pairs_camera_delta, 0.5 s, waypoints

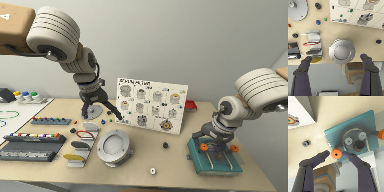R 258 216 411, 0 78 63, 89 28 -35, 33, tips 0 -25 146, 0 24 146. L -175 88 407, 0 78 63, 100 3 -3, 126, tips 0 75 146, 0 -74 147. Base. Camera 554, 0 -78 -63

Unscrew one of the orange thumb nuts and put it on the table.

R: position x=+0 y=+1 z=+0 rotation rx=-0.1 ry=+49.8 rz=+40.2 grip=+1 thumb thumb_x=+0 thumb_y=+1 thumb_z=+0 index index_x=+0 index_y=+0 index_z=+0 | L: position x=+0 y=+0 z=+0 rotation rx=+0.1 ry=+0.0 rz=+0.0 | base forward=+0 left=+0 turn_left=+0.0
